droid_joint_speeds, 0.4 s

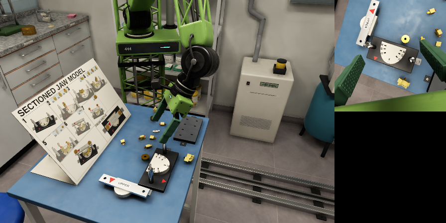R joints -12 48 102 -47 43 134, 870 51 1037, 6 -49 -87, -99 -12 0, 104. Torso joints 816. Base. Camera 1462 14 1513, -82 8 -57, 11 99 -1

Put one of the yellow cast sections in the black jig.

[0.00, 0.00, 0.00, 0.00, 0.00, 0.00, 0.00, 0.000, -0.120, -0.263, 0.237]
